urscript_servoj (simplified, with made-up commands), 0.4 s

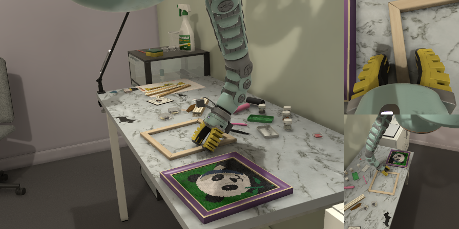R joints 84 -15 -10 6 -126 -22 15, 193 201 21, -62 -25 -75, -36 93 -1, 46. Torso joints 759. Camera 19 -885 503, 7 94 -33, 99 -10 -7
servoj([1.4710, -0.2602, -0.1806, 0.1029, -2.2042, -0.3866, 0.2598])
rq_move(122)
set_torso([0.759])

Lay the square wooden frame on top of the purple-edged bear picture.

servoj([1.4646, -0.2471, -0.1811, 0.0843, -2.1974, -0.3947, 0.2921])
rq_move(129)
